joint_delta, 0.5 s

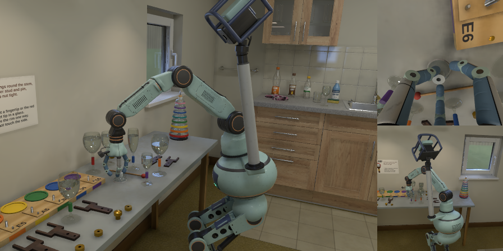R joints -25 36 81 -6 53 92, 507 242 41, 0 0 -100, 43 -90 0, 37, tips 0 -8 146, 25 14 147, -37 22 147. Torso joints 154. Base. Camera 244 1582 611, -4 -97 -24, -100 3 4

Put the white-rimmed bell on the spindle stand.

R500499501500499500493t500499500i500500500m511494500 B500500500
